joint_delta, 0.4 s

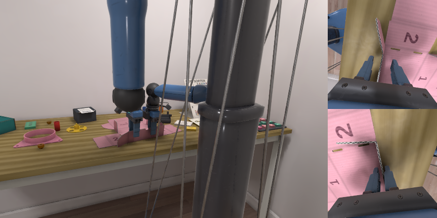R joints -32 0 90 -1 -88 -59, 387 -28 820, 3 0 -100, -100 -2 -3, 16. L joints -25 -4 96 -1 -90 -64, 385 74 833, 4 0 -100, 100 1 4, 47. Torso joints 782. Base. Camera -453 419 1194, 82 -51 -25, -52 -86 3

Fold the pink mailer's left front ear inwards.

R501502491500507499484 L515422632506436485519 B500500500
